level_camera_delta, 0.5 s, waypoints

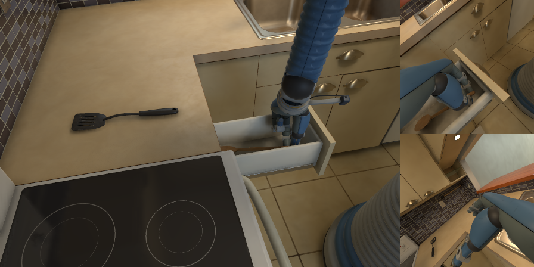R 304 385 1074, -74 38 -56, -64 -15 75, 154, tips 26 -17 196, 37 167 199, 7 168 200, -22 168 194. L 270 758 682, 4 97 -25, -7 -25 -97, 7, tips 26 -57 198, 42 -90 200, 11 -90 200, -19 -69 90. Camera 1535, -4 71 70, 100 5 0

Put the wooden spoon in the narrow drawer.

R500500500500500500500 L499517501501501504507t500504500i500495501m500496500r500500500
